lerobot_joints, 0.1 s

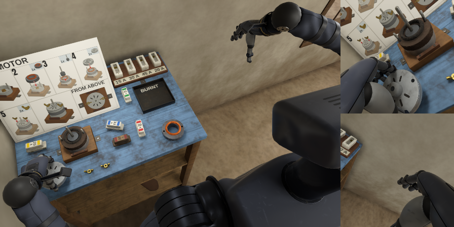R joints 100 48 -77 111 71 -90 61, 542 -179 272, 0 0 -100, 100 0 0, 96, tips 15 -12 123, 21 106 124, 4 106 125, -13 107 122, -28 104 102. L joints -17 42 51 111 58 -87 -13, 362 565 64, 0 0 -100, -100 -10 0, 83, tips 15 1 126, 21 -97 126, 4 -96 126, -12 -93 122, -28 -94 107. Torso joints 647. Base. Camera 16 292 844, 50 -20 -84, -32 -95 3
{"right_j1.pos": 100.0, "right_j2.pos": 47.9, "right_j3.pos": -76.6, "right_j4.pos": 111.2, "right_j5.pos": 71.0, "right_j6.pos": -89.9, "right_j7.pos": 61.2, "right_grip.pos": 100, "right_thumb_x.pos": 14.9, "right_thumb_y.pos": -12.1, "right_thumb_z.pos": 123.1, "right_index_x.pos": 21.1, "right_index_y.pos": 105.6, "right_index_z.pos": 124.2, "right_middle_x.pos": 3.9, "right_middle_y.pos": 106.3, "right_middle_z.pos": 125.3, "right_ring_x.pos": -12.5, "right_ring_y.pos": 106.7, "right_ring_z.pos": 121.6, "right_little_x.pos": -28.2, "right_little_y.pos": 104.4, "right_little_z.pos": 102.2, "left_j1.pos": -16.9, "left_j2.pos": 42.2, "left_j3.pos": 51.4, "left_j4.pos": 110.6, "left_j5.pos": 58.3, "left_j6.pos": -87.4, "left_j7.pos": -13.0, "left_grip.pos": 86, "left_thumb_x.pos": 15.3, "left_thumb_y.pos": 1.2, "left_thumb_z.pos": 125.6, "left_index_x.pos": 21.1, "left_index_y.pos": -97.2, "left_index_z.pos": 126.2, "left_middle_x.pos": 3.9, "left_middle_y.pos": -96.4, "left_middle_z.pos": 125.7, "left_ring_x.pos": -12.3, "left_ring_y.pos": -93.3, "left_ring_z.pos": 121.8, "left_little_x.pos": -28.2, "left_little_y.pos": -94.4, "left_little_z.pos": 107.3, "t1.pos": 647.3, "forward.pos": 0.0, "left.pos": 0.0, "turn_left.pos": 0.0}

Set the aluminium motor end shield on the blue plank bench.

{"right_j1.pos": 100.0, "right_j2.pos": 48.0, "right_j3.pos": -76.6, "right_j4.pos": 111.3, "right_j5.pos": 70.9, "right_j6.pos": -89.9, "right_j7.pos": 61.3, "right_grip.pos": 100, "right_thumb_x.pos": 14.9, "right_thumb_y.pos": -12.0, "right_thumb_z.pos": 123.1, "right_index_x.pos": 21.1, "right_index_y.pos": 105.6, "right_index_z.pos": 124.3, "right_middle_x.pos": 3.9, "right_middle_y.pos": 106.3, "right_middle_z.pos": 125.3, "right_ring_x.pos": -12.6, "right_ring_y.pos": 106.7, "right_ring_z.pos": 121.6, "right_little_x.pos": -28.2, "right_little_y.pos": 104.3, "right_little_z.pos": 102.2, "left_j1.pos": -17.9, "left_j2.pos": 39.1, "left_j3.pos": 49.3, "left_j4.pos": 109.3, "left_j5.pos": 56.1, "left_j6.pos": -83.4, "left_j7.pos": -15.5, "left_grip.pos": 71, "left_thumb_x.pos": 16.2, "left_thumb_y.pos": -21.5, "left_thumb_z.pos": 126.4, "left_index_x.pos": 20.2, "left_index_y.pos": -84.0, "left_index_z.pos": 128.0, "left_middle_x.pos": 4.6, "left_middle_y.pos": -89.2, "left_middle_z.pos": 125.6, "left_ring_x.pos": -12.3, "left_ring_y.pos": -93.3, "left_ring_z.pos": 121.8, "left_little_x.pos": -28.2, "left_little_y.pos": -94.4, "left_little_z.pos": 107.5, "t1.pos": 647.4, "forward.pos": 0.0, "left.pos": 0.0, "turn_left.pos": 0.0}
